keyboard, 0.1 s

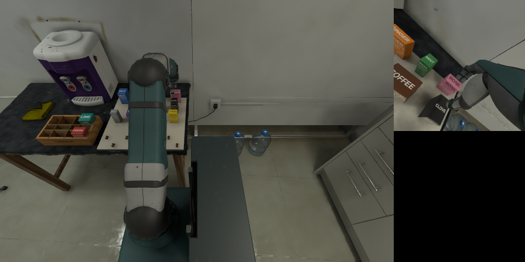R -137 631 796, 0 100 -1, -1 1 100, 59, tips 15 10 125, 24 83 126, 6 84 126. Base. Head -90 52. Camera 1533, 0 79 61, 100 0 0

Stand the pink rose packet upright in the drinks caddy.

> d1 w14
